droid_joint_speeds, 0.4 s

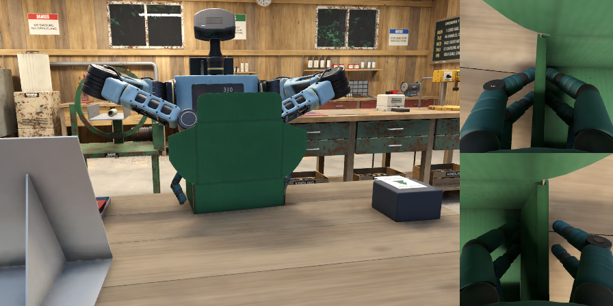R joints 106 38 -120 114 -119 61 -8, 518 -128 29, 49 -1 -87, 7 -100 5, 41, tips 19 -29 131, 19 28 131, -19 29 131, -19 -29 132. L joints 102 33 -119 120 -135 75 16, 507 121 35, 65 12 -75, 12 -99 -6, 5, tips 19 16 130, 19 -5 130, -19 -5 130, -19 17 129. Torso joints 604. Base. Camera 1435 -177 334, -97 16 -20, 17 99 -1

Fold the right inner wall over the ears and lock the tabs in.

[0.00, 0.01, -0.01, 0.03, -0.04, 0.00, 0.04, 0.63, 0.000, 0.000, 0.000, 0.000, 0.000, 0.000, 0.000, 0.000, 0.000, 0.000, 0.002, -0.003, -0.04, -0.04, -0.06, 0.03, -0.20, 0.09, 0.15, 1.00, 0.000, 0.000, 0.000, 0.000, 0.000, 0.000, 0.000, 0.000, 0.000, 0.000, 0.000, 0.000, 0.000, 0.000, 0.000, 0.000]
